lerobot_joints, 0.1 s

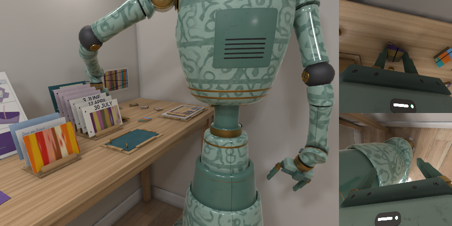R joints -27 7 2 35 137 -36 79, -11 -253 568, 38 31 -87, -15 -91 -39, 110. L joints 2 66 -24 69 92 -70 62, 299 596 818, 0 0 -100, 81 -59 0, 41. Torso joints 438. Base. Camera -863 228 1139, 96 0 -28, -1 -100 -2
{"right_j1.pos": -26.7, "right_j2.pos": 7.1, "right_j3.pos": 2.2, "right_j4.pos": 35.1, "right_j5.pos": 136.7, "right_j6.pos": -36.2, "right_j7.pos": 79.3, "right_grip.pos": 100, "left_j1.pos": 2.4, "left_j2.pos": 65.7, "left_j3.pos": -24.0, "left_j4.pos": 69.2, "left_j5.pos": 92.3, "left_j6.pos": -70.3, "left_j7.pos": 62.3, "left_grip.pos": 38, "t1.pos": 437.9, "forward.pos": 0.0, "left.pos": 0.0, "turn_left.pos": 0.0}

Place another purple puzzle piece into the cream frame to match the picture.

{"right_j1.pos": -26.8, "right_j2.pos": 7.1, "right_j3.pos": 2.2, "right_j4.pos": 35.2, "right_j5.pos": 136.7, "right_j6.pos": -36.1, "right_j7.pos": 79.3, "right_grip.pos": 100, "left_j1.pos": 2.2, "left_j2.pos": 66.0, "left_j3.pos": -24.0, "left_j4.pos": 69.6, "left_j5.pos": 92.5, "left_j6.pos": -70.3, "left_j7.pos": 62.5, "left_grip.pos": 33, "t1.pos": 437.9, "forward.pos": 0.2, "left.pos": 0.0, "turn_left.pos": 0.0}
